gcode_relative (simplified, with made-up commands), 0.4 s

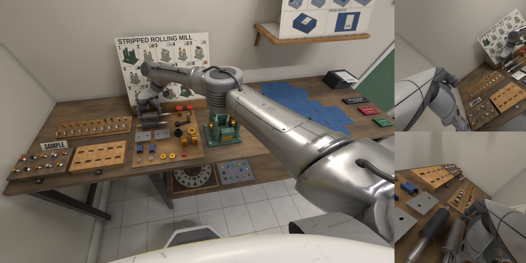R 725 144 43, -1 2 -100, -2 100 2, 59, tips 10 0 133, 16 103 136, 7 47 80, -11 43 71. L 435 517 445, 0 0 -100, -100 0 0, 104, tips 9 10 133, 25 -112 135, 6 -113 135, -11 -113 131. Base. Head -9 51. Camera 130 -8 602, 61 -10 -78, -16 -99 0

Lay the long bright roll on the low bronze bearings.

T1 G91 G1 X0.0 Y0.0 Z0.0 A0.0 B0.0 C0.0 S51.6
T1 M100 (thumb) 1.1 5.8 0.3
T1 M100 (index) 0.0 -4.2 0.0
